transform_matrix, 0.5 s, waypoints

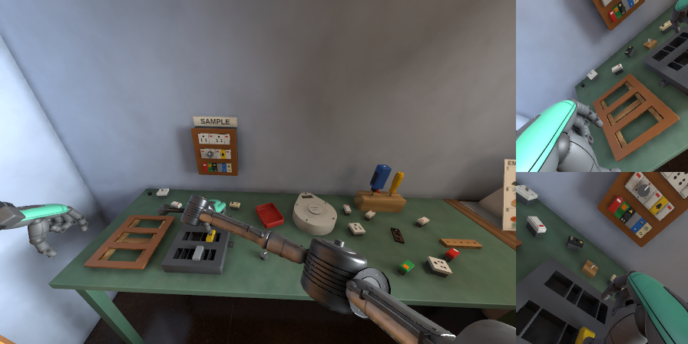R 625 57 75, 13 -4 -99, 97 -22 14, 39, tips 16 11 125, 15 85 125, 6 44 74, -10 40 66, -22 39 59. L 530 410 172, -1 -2 -100, -97 26 0, 43, tips 15 -7 125, 15 -86 126, 6 -44 74, -10 -40 66, -21 -39 60. Base. Head -11 24. Camera 140 -17 558, 85 -17 -49, -18 -98 2
right matrix: 0.221 0.966 0.134 0.625 0.975 -0.217 -0.042 0.057 -0.011 0.140 -0.990 0.075; gripper: 0.039; thumb: 0.016 0.011 0.125; index: 0.015 0.085 0.125; middle: 0.006 0.044 0.074; ring: -0.010 0.040 0.066; little: -0.022 0.039 0.059
left matrix: -0.259 -0.966 -0.006 0.530 -0.966 0.259 -0.019 0.410 0.020 0.001 -1.000 0.172; gripper: 0.043; thumb: 0.015 -0.007 0.125; index: 0.015 -0.086 0.126; middle: 0.006 -0.044 0.074; ring: -0.010 -0.040 0.066; little: -0.021 -0.039 0.060
base: 0.000 0.000 0.000
head: -0.184 0.410

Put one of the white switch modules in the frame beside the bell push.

right matrix: 0.081 0.988 0.132 0.597 0.997 -0.078 -0.026 -0.008 -0.016 0.133 -0.991 0.164; gripper: 0.044; thumb: 0.015 0.007 0.125; index: 0.015 0.087 0.125; little: -0.021 0.039 0.059
left index: 0.015 -0.087 0.126; ring: -0.010 -0.041 0.066; little: -0.021 -0.039 0.059
